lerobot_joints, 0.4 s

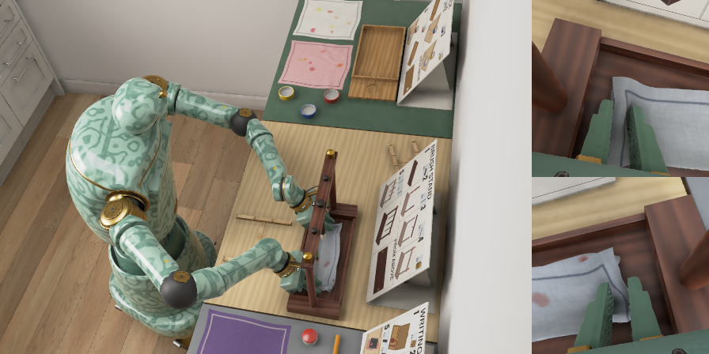R joints 122 53 -128 106 -146 58 -111, 642 -322 26, 61 -10 -78, -17 -98 -1, 16. L joints 92 -8 -86 59 65 -81 88, 681 -107 25, 61 -11 -79, -17 -99 1, 16. Torso joints 182. Base. Camera 724 -1119 1627, -13 60 -79, 99 6 -12
{"right_j1.pos": 122.2, "right_j2.pos": 52.8, "right_j3.pos": -128.4, "right_j4.pos": 105.7, "right_j5.pos": -146.2, "right_j6.pos": 58.1, "right_j7.pos": -111.1, "right_grip.pos": 15, "left_j1.pos": 92.3, "left_j2.pos": -8.0, "left_j3.pos": -86.3, "left_j4.pos": 58.9, "left_j5.pos": 64.7, "left_j6.pos": -80.7, "left_j7.pos": 87.7, "left_grip.pos": 15, "t1.pos": 182.3, "forward.pos": 0.0, "left.pos": 0.0, "turn_left.pos": 0.0}

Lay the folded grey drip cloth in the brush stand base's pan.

{"right_j1.pos": 124.2, "right_j2.pos": 57.6, "right_j3.pos": -126.5, "right_j4.pos": 110.5, "right_j5.pos": -146.3, "right_j6.pos": 62.6, "right_j7.pos": -115.9, "right_grip.pos": 20, "left_j1.pos": 93.5, "left_j2.pos": -5.4, "left_j3.pos": -85.6, "left_j4.pos": 65.9, "left_j5.pos": 67.2, "left_j6.pos": -86.5, "left_j7.pos": 91.9, "left_grip.pos": 19, "t1.pos": 183.7, "forward.pos": 0.0, "left.pos": 0.0, "turn_left.pos": 0.0}
